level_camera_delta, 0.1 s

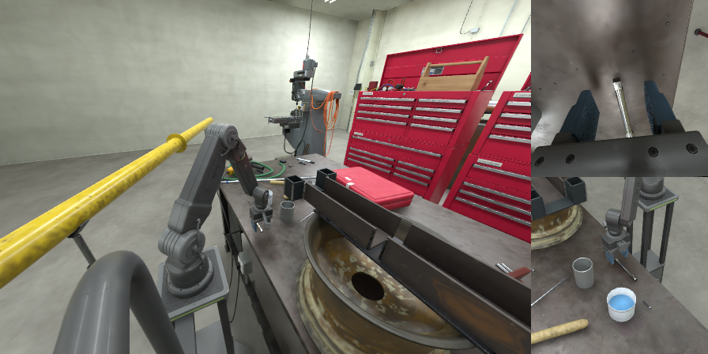R -23 585 672, -3 100 6, -89 0 -45, 56. Camera 618, 0 43 90, 100 0 0

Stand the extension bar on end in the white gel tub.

R500501500500500500474
